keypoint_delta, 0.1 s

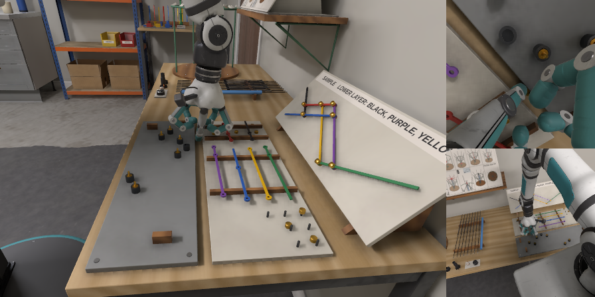R -52 311 611, -14 99 -1, -10 0 99, 20, tips 0 0 148, 26 -9 108, 16 22 108, -16 22 108, -26 -9 109. Camera 320, 2 49 87, 100 -4 0

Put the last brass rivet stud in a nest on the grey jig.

R499501519499500504499500495t500500499i500500500m500500500r500499500l500500501
